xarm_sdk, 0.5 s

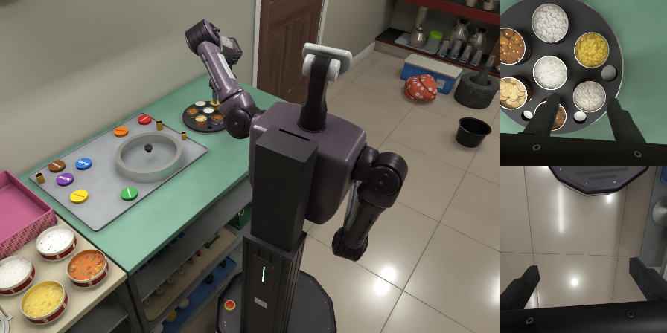R 364 -89 731, 0 0 -100, 0 100 0, 110. L 445 566 902, 7 14 -99, 91 -42 1, 58. Base. Camera -797 -282 1851, 65 36 -67, 51 -86 3
right.set_servo_cartesian([363.9, -89.2, 731.4, -179.9, -0.1, -180.0])
right.set_gripper_position(850)
left.set_servo_cartesian([445.3, 566.4, 901.5, 179.6, -9.2, 65.5])
left.set_gripper_position(448)
base.move(0.0, 0.0, 0.0)

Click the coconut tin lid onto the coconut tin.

right.set_servo_cartesian([363.7, -88.3, 731.6, -179.9, -0.1, -180.0])
left.set_servo_cartesian([369.2, 659.5, 906.4, 180.0, -9.2, 45.8])
left.set_gripper_position(518)
base.move(0.1, 0.0, 0.0)
